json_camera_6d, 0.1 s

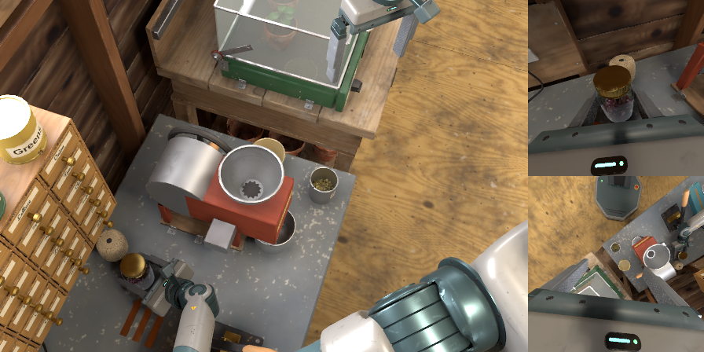R 185 -207 975, -1 46 89, -90 37 -21, 128. L -332 239 1376, -74 -18 64, 53 -75 40, 70. Camera 1386, 1 -46 -89
{"right": {"position": [0.185, -0.207, 0.975], "rotation": [0.426, 0.805, -0.413, -0.904, 0.373, -0.206], "gripper": 0.128}, "left": {"position": [-0.332, 0.239, 1.376], "rotation": [-0.412, -0.637, -0.652, 0.527, -0.750, 0.400], "gripper": 0.070}}

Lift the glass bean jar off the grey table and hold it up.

{"right": {"position": [0.185, -0.205, 0.977], "rotation": [0.402, 0.818, -0.410, -0.915, 0.349, -0.201], "gripper": 0.124}, "left": {"position": [-0.331, 0.236, 1.370], "rotation": [-0.410, -0.640, -0.649, 0.535, -0.746, 0.398], "gripper": 0.060}}
